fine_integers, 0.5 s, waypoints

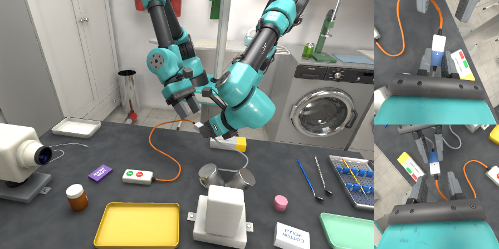R 628 -21 157, 36 61 -71, 86 -51 0, 46. L 664 47 120, -37 -62 -69, -86 51 1, 24. Camera 1246 114 503, -82 -19 -53, -24 97 2
62777,-2138,15672,-22584,-12851,-9287,4553,66374,4712,12020,11860,-20752,4938,2445

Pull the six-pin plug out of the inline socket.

64157,825,12982,-22713,-12785,-9217,4553,66373,4716,12005,11859,-20751,4933,0
